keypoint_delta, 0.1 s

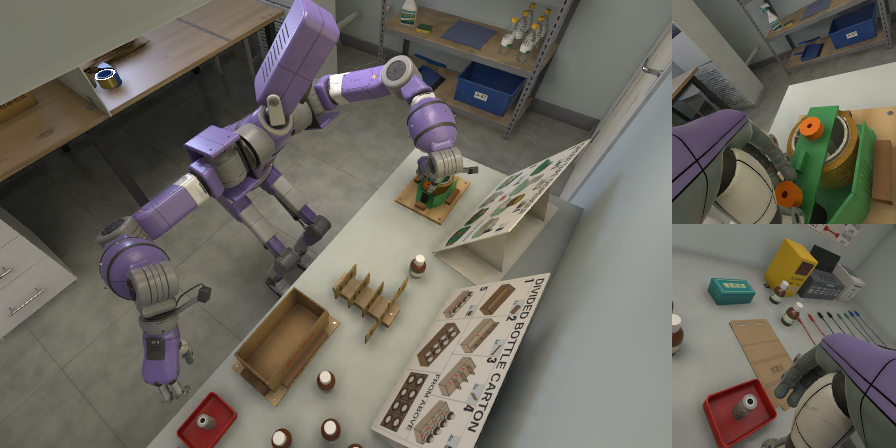R -330 758 185, -1 100 0, -3 0 -100, 40, tips 15 20 125, 23 74 125, 6 74 125, -10 40 66. L 261 842 761, 0 100 0, 6 0 -100, 23, tips 15 -26 125, 24 -65 125, 6 -64 125, -10 -40 66. Base. Camera 935, -3 81 59, 100 3 0

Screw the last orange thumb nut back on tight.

R500500500t500500500i500500500m500499500r500500500 L500500500491500506509500496t500496499i500502499m501501500r500500500
